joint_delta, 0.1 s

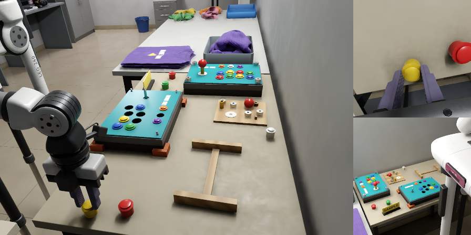R joints 83 97 -103 104 -87 77 -78, 658 -266 38, -1 -1 -100, 99 15 -1, 29. Torso joints 610. Base. Camera 1004 -554 480, -33 78 -52, 93 35 -7

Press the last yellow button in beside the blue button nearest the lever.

R500500500500500500501471 B500500500
